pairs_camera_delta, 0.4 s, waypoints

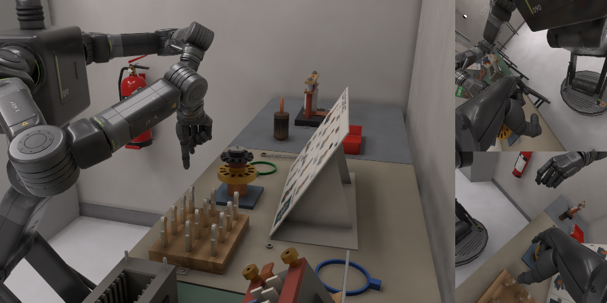R -93 10 1038, 1 94 35, 6 -35 93, 54, tips 15 0 126, 15 96 126, 6 44 74, -10 40 66, -21 39 60. L -151 -126 1261, 2 93 36, 55 -31 78, 29, tips 16 -16 107, 16 -78 108, 6 -43 74, -10 -40 66, -21 -39 59. Base. Camera 1430, -1 -93 -36

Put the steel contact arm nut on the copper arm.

R: position x=+0 y=+0 z=+0 rotation rx=+0.0 ry=+0.0 rz=+0.1 grip=+18 thumb thumb_x=+0 thumb_y=-13 thumb_z=-3 index index_x=+1 index_y=+10 index_z=-2 middle middle_x=+0 middle_y=+0 middle_z=+0 ring ring_x=+0 ring_y=+0 ring_z=+0 little little_x=+0 little_y=+0 little_z=+0 | L: position x=+0 y=+0 z=+0 rotation rx=+0.0 ry=+0.0 rz=+0.1 grip=+1 thumb thumb_x=+0 thumb_y=+0 thumb_z=+0 index index_x=+0 index_y=+0 index_z=+0 middle middle_x=+0 middle_y=+0 middle_z=-1 ring ring_x=+0 ring_y=+0 ring_z=+0 little little_x=+0 little_y=+0 little_z=+0 | base forward=+0 left=+0 turn_left=+0.0
